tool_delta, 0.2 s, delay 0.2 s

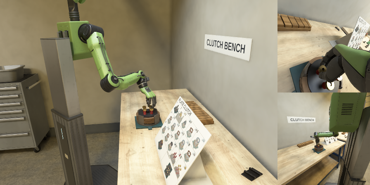R 58 534 1293, -3 100 5, 64 5 -77, 17, tips 13 30 124, 23 62 125, 5 61 125, -10 42 56. Base. Camera 646, -2 32 95, 100 5 0

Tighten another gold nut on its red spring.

R499499500500500502501t500498500i500501500m500502500r500500500 B500500500
